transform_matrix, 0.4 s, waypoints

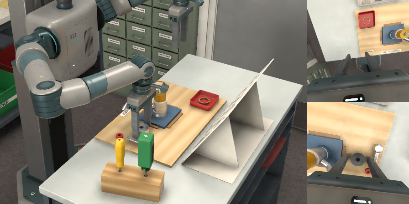R 556 -219 36, 0 0 -100, 3 -100 0, 75. L 500 167 210, 0 0 -100, 1 -100 0, 58. Camera 1344 -1508 1150, -42 72 -55, 86 51 1
right matrix: 1.000 0.029 0.002 0.556 0.029 -1.000 -0.005 -0.219 0.002 0.005 -1.000 0.036; gripper: 0.075
left matrix: 1.000 0.014 0.000 0.500 0.014 -1.000 -0.001 0.167 0.000 0.001 -1.000 0.210; gripper: 0.058

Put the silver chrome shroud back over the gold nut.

right matrix: 1.000 0.029 0.003 0.556 0.029 -1.000 -0.003 -0.219 0.003 0.004 -1.000 0.033; gripper: 0.035
